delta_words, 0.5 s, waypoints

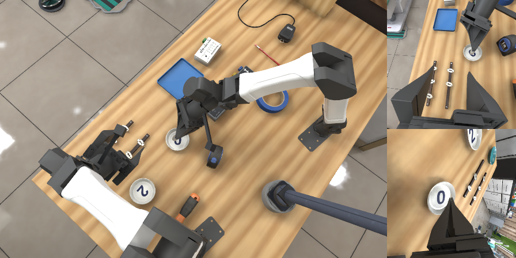R -8 805 238, -67 71 -24, -66 -71 -25, 1. L -138 701 194, 33 73 60, 72 21 -66, 75. Camera 849, 5 95 31, 100 -5 0

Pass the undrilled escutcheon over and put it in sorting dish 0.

R right 1 down 18 near 1 tipaway 0 close 1
